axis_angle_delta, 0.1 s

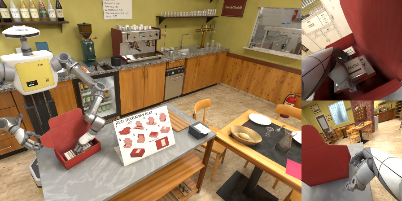R 498 -165 927, 27 71 -64, 93 -36 0, 64, tips 12 11 134, 24 91 135, 6 91 135, -11 91 131. L 632 44 820, -20 -1 -98, -2 100 -1, 76, tips 11 -6 135, 25 -95 137, 7 -102 135, -12 -102 131. Base. Camera 1580 -297 1723, -60 64 -49, 72 69 3

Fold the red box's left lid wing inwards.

right position: 2.4 1.2 0.0; rotation: -0.47 0.54 0.70 0.1; gripper: 6.4; thumb: 0.0 0.0 0.0; index: 0.0 0.0 0.0; middle: 0.0 0.0 0.0; ring: 0.0 0.0 0.0
left position: -0.1 0.1 -0.7; rotation: 0.76 0.63 0.16 0.7; gripper: 7.9; thumb: -0.1 0.5 -0.1; index: 0.0 -0.6 -0.1; middle: -0.1 0.4 0.1; ring: 0.0 0.6 0.0
base: 0.0 0.0 0.0
